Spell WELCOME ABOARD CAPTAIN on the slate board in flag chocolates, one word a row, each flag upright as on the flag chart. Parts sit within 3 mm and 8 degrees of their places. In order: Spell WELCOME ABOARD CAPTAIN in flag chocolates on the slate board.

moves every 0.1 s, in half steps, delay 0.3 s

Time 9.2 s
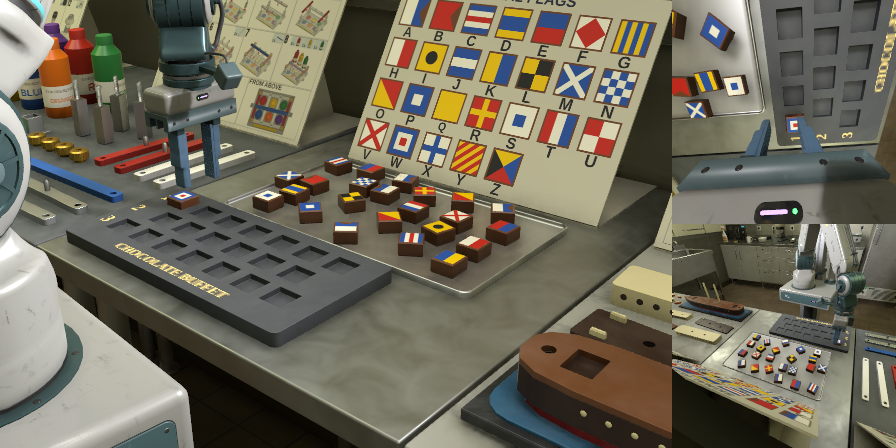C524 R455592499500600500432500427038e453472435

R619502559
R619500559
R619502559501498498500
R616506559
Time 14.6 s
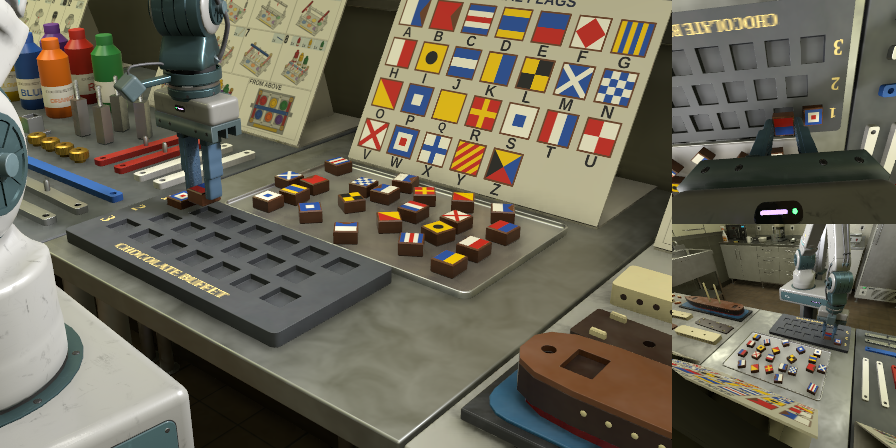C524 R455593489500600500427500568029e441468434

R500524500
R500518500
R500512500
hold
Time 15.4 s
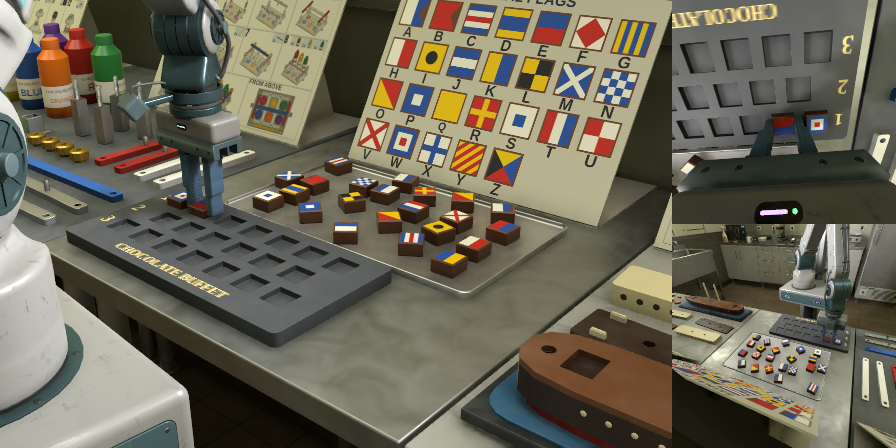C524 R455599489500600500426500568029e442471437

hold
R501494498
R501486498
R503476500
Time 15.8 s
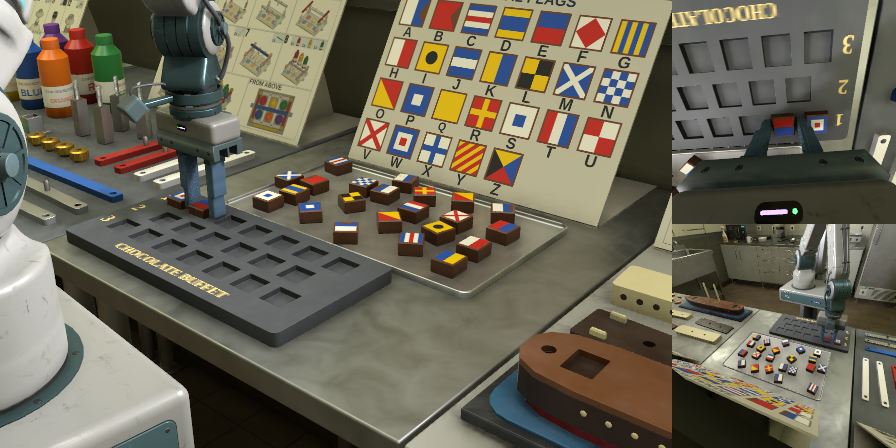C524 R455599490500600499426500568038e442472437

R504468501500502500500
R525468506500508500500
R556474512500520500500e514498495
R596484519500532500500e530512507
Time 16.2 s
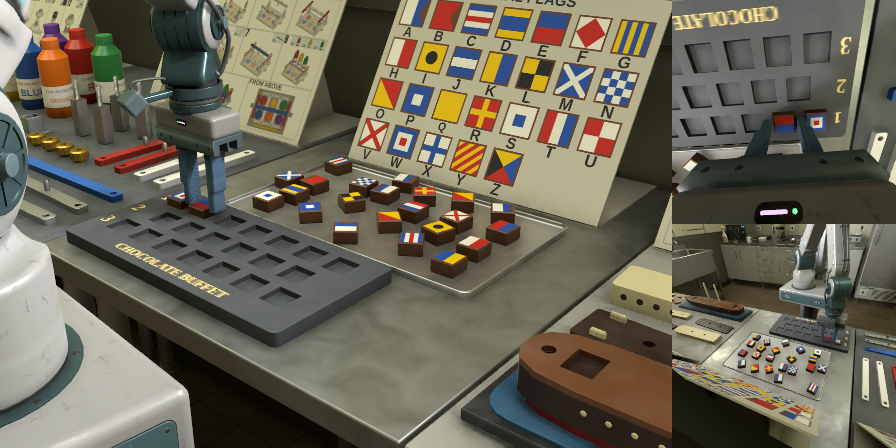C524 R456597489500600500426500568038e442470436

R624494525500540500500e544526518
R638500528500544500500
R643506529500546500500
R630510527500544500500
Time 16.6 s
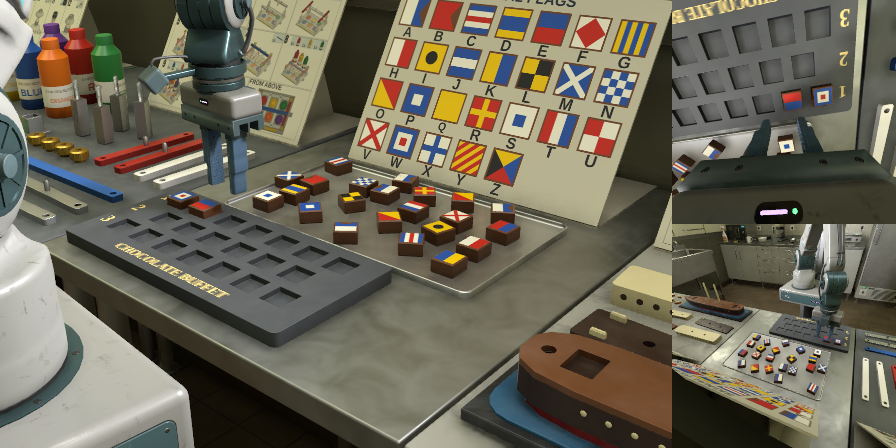C524 R466592492500600500435500576038e445470435

R607514520501536498500
R572516514501524498500
R537516508501512498500
R510512503
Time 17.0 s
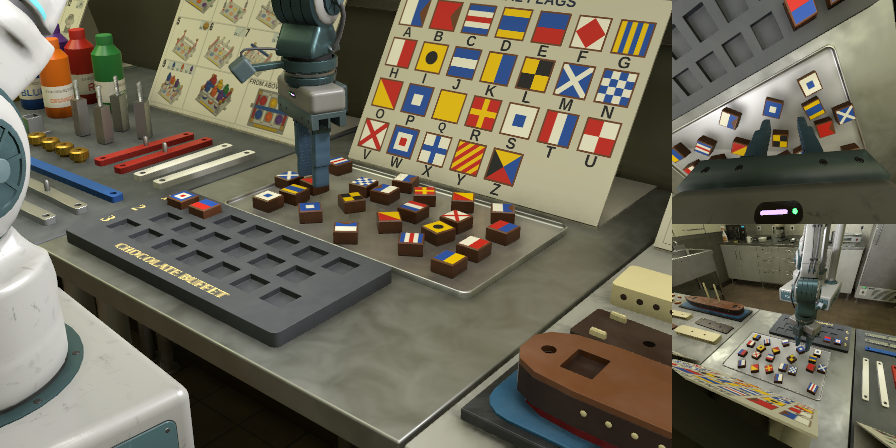C524 R493592497500600499462501592038e456479440

R502508501
hold
hold
hold
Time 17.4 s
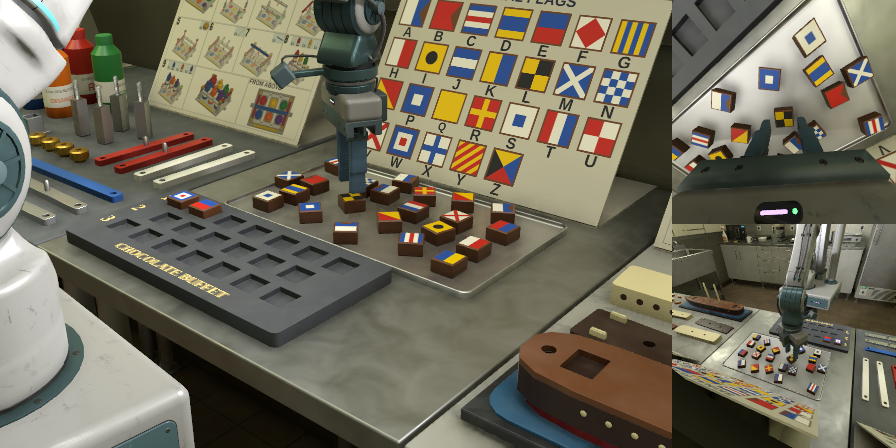C524 R503596499500600499473501596038e461484443

hold
R498512499
R498524499
R500528500
R502522501
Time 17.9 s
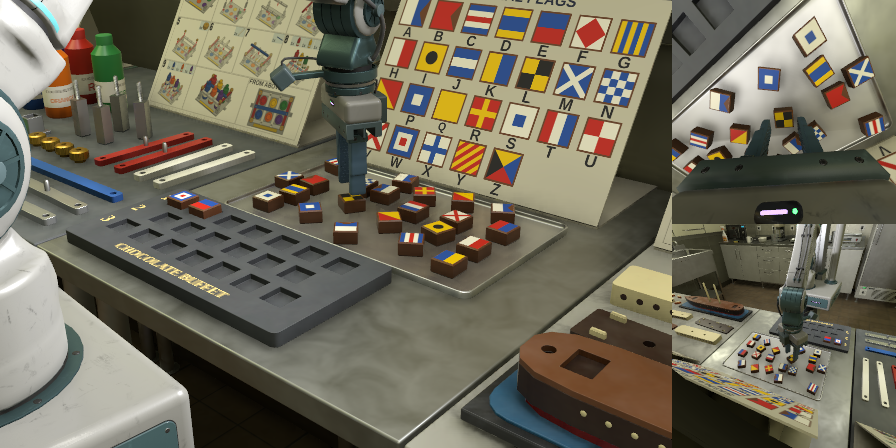C524 R503596499500600500473500596038e461484443

R500514500
hold
hold
R501498498500502500462
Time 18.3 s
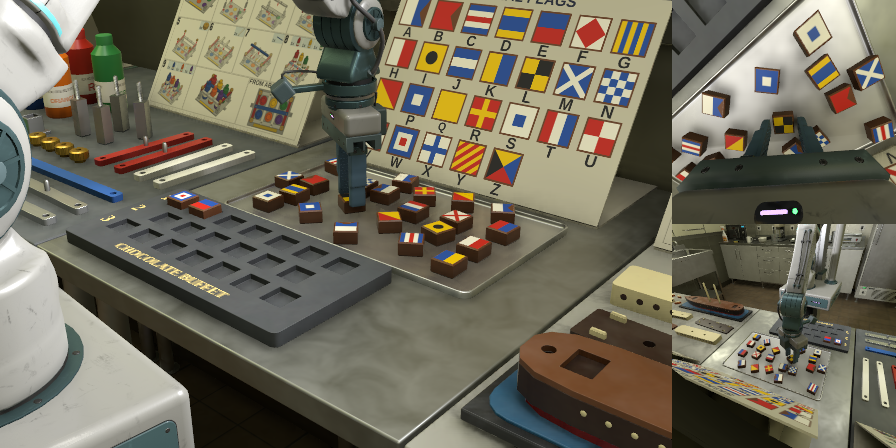C524 R503601499500600500473500596038e462487445

hold
hold
R500500500
hold
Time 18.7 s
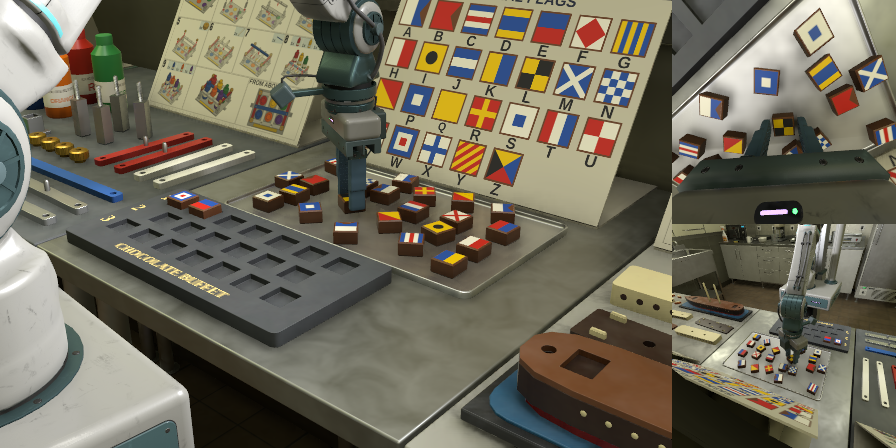C524 R503601499500600500473500596031e462487445

hold
R500486500
R500470500
R497454498502498501500
R489450494500496500500
R466454485500486500500
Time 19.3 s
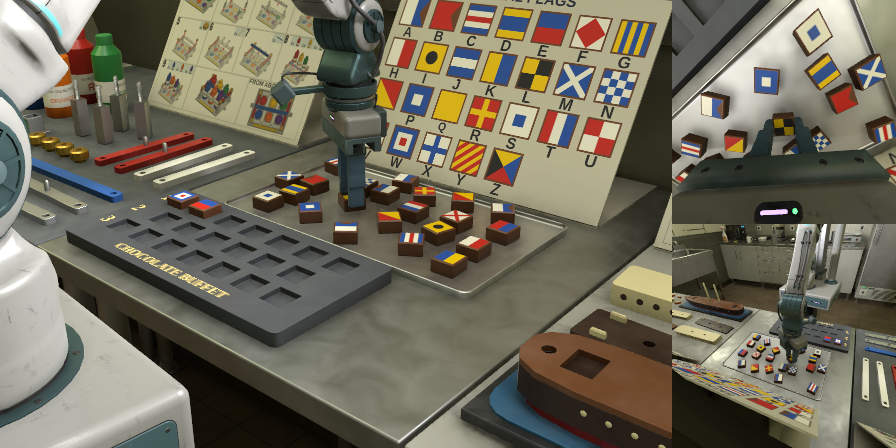C524 R503600499500600500473500596029e462487445

R439466472499476502500
R411480459500464500500
R393494450500456500500
R382502447500454500500
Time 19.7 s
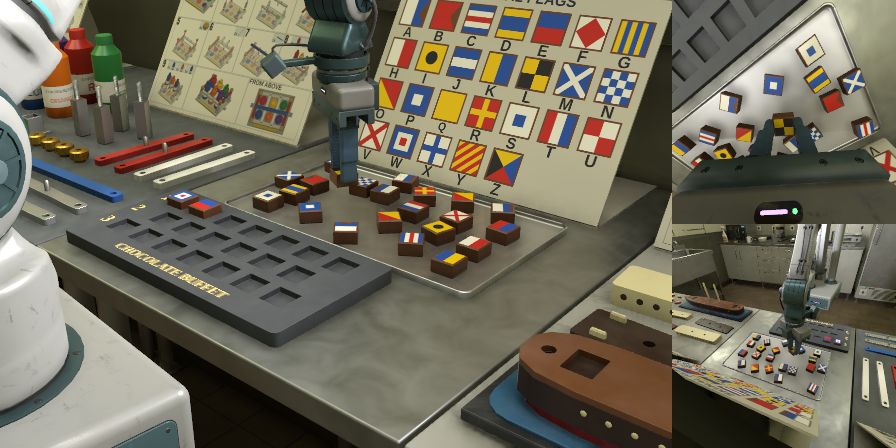C524 R499591497500600500467500595029e459480441

R384506448497454500500
R403512455497460500500
R425516464499470502500
R458516479499484502500
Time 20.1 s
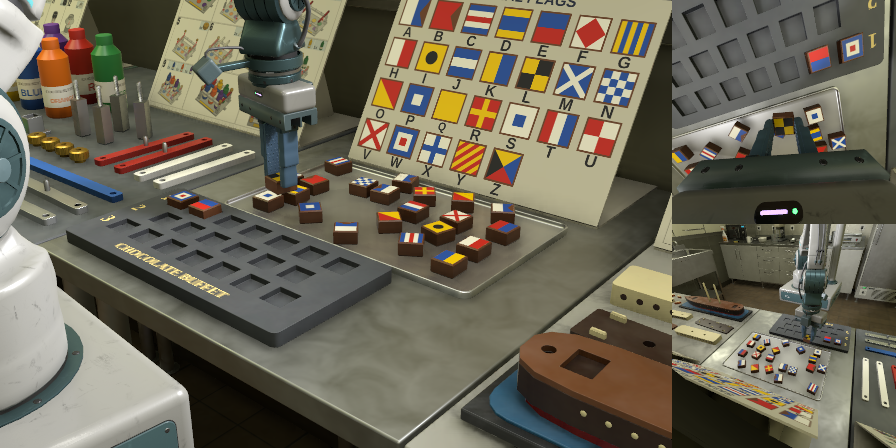C524 R477589487500600501441500581029e451469433

R482514491
R496510499500498500500
R500506500
hold
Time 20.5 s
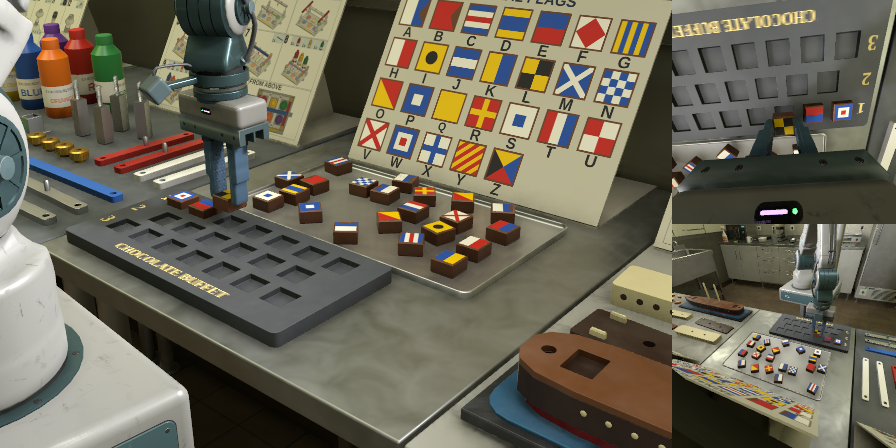C524 R464592481500600500427500568029e445465429

hold
hold
R500510500
R502518501
R502524501
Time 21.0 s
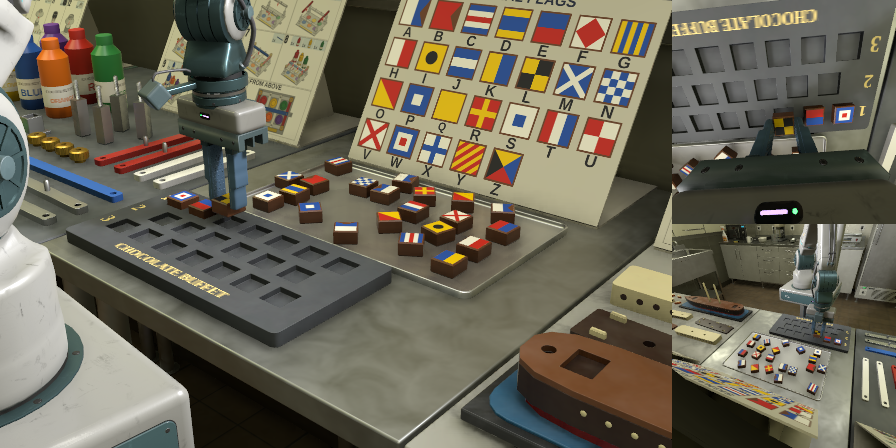C524 R464593481500600500427500568029e445466430

R502522501
R500518500
R500512500
R500506500
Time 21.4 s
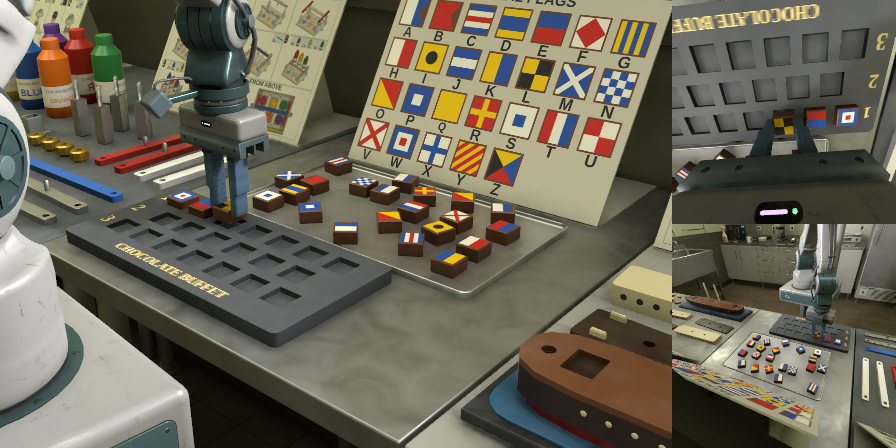C524 R464596481500600500427500568029e446468432

hold
hold
R500504500500502500510
R500504500500502500509
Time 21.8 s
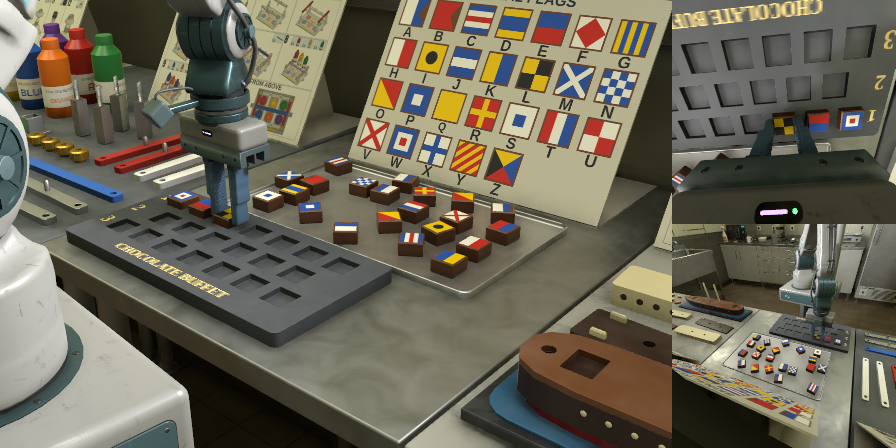C524 R464599481500600500427500568029e447469433

R500504500500500500500
hold
R500492500
R500484500
R502476501
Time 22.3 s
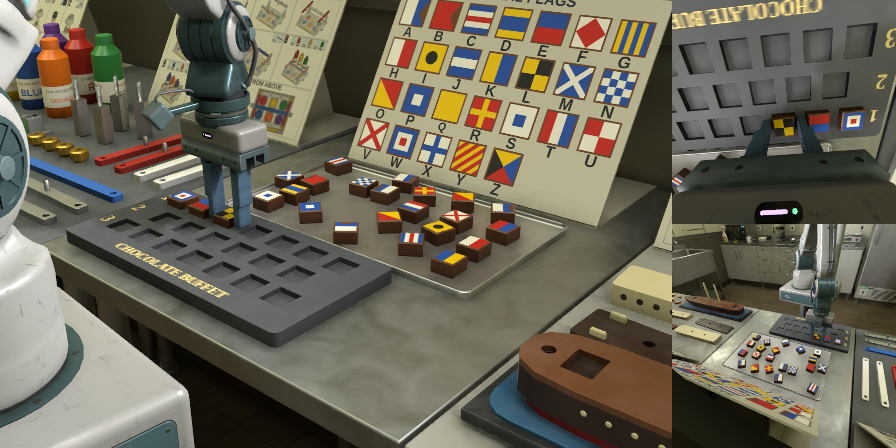C524 R464599481500600500427500569038e447469434

R503470502
R512470517500502500500
R526474542500504500500
R543484567500506500500
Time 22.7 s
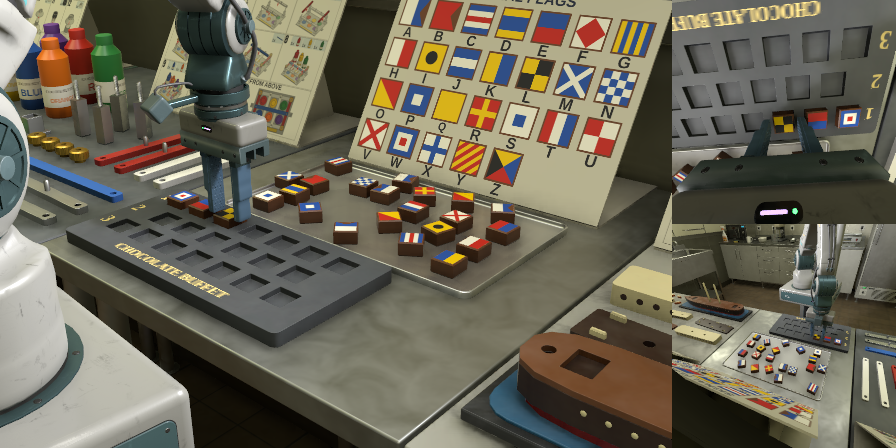C524 R464597482500600500427500568038e446468432

R555494586500508500500
R563498597500508500500
R565500601500508500500
R565500601500508500500
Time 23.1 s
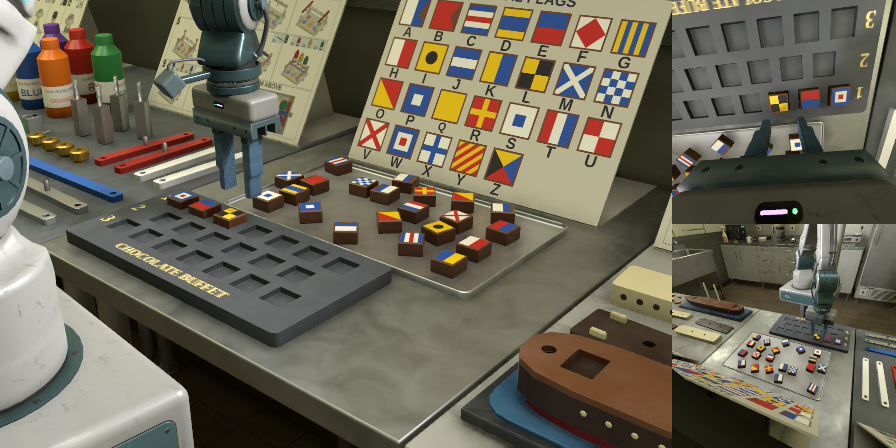C524 R469591489500600500429500570038e447469433

R565502601500510500500
R565504601501510498500
R563506602503508500500
R558510593503506500500
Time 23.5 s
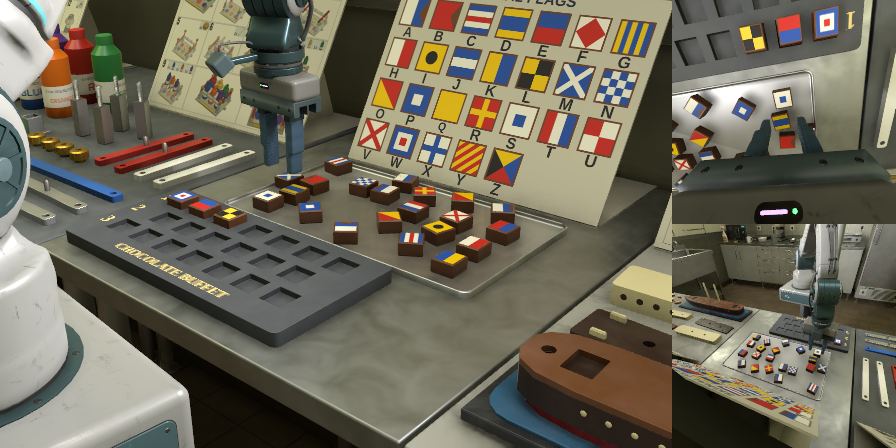C524 R482591509500600499433500574038e454481444

R550514577503506500500
R532516554501504498500
R517516528
R506512509
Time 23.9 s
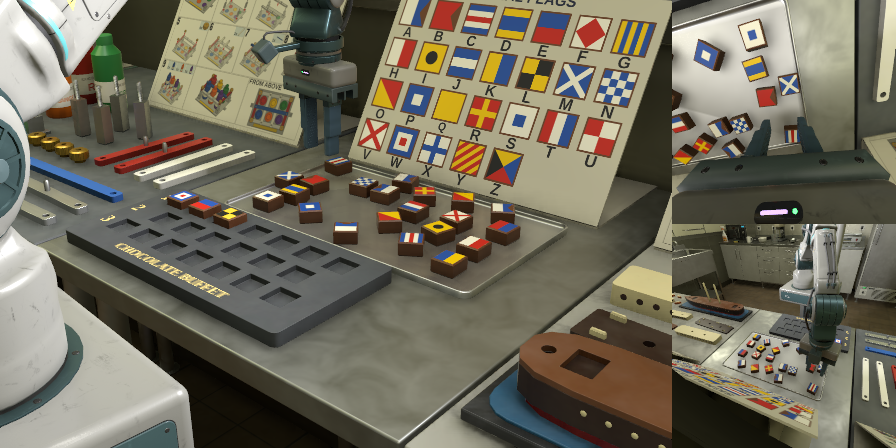C524 R495592529500600499438500578038e461502454

R502506501
hold
R500502500
hold
